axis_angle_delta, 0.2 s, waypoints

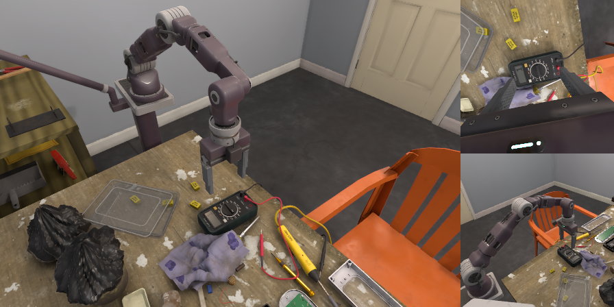R 635 10 145, 0 0 -100, -2 100 0, 89. Camera 1057 -253 683, -62 41 -67, 55 83 0

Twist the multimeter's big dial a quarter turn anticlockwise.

position: -0.4 0.0 1.3; rotation: 0.79 0.61 -0.02 0.4; gripper: 9.4
